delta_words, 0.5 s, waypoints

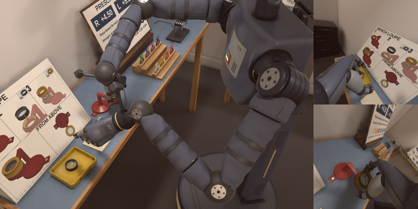R -177 804 900, 0 100 0, 12 0 99, 66, tips 15 6 124, 24 87 126, 7 88 126, -10 40 66, -22 39 59. L -236 740 661, -56 64 53, 69 0 73, 40, tips 15 -9 124, 15 -85 125, 6 -43 74, -10 -40 66, -21 -39 59. Base. Camera 1702, 0 69 73, 100 0 0

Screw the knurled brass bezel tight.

R up 1 away 1 ccw 52 close 1t500500500i500501500m500501500r500500500l500500500 L right 0 close 1t500500500i500500500m500500500r500500500l500500500 B500500500
